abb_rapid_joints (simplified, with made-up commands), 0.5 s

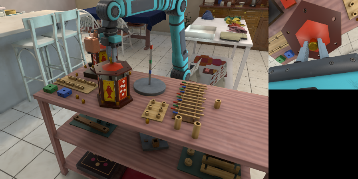R joints 20 15 77 0 88 2, 764 -260 1000, 0 0 -100, 38 93 0, 25. Camera 1522 172 1336, -79 -33 -51, -38 93 0
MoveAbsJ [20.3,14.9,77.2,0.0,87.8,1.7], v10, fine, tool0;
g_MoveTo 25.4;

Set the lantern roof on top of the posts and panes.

MoveAbsJ [20.4,14.8,78.8,0.0,86.3,1.7], v30, fine, tool0;
g_MoveTo 0.0;
